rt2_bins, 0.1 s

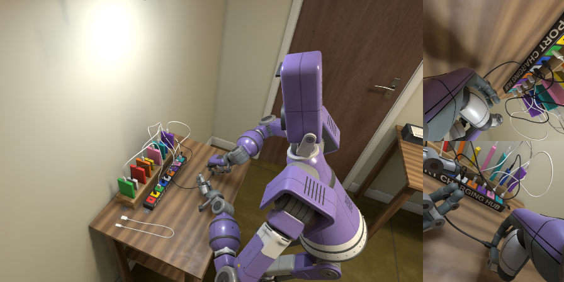R 428 -125 43, 4 -1 -100, 97 -24 4, 0, tips 17 37 106, 19 55 108, 6 45 63, -10 43 56. L 458 -13 114, 71 -64 30, -14 29 95, 20, tips 15 -30 124, 24 -64 126, 6 -64 125, -10 -40 66. Base. Camera 174 731 1049, 24 -71 -66, -92 -38 8

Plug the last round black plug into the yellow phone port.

0 131 131 134 127 129 151 255 128 128 128 128 128 128 128 128 128 128 128 128 128 128 128 128 128 128 203 128 128 128 128 128 128 128 128 128 128 128 128 128 128 128
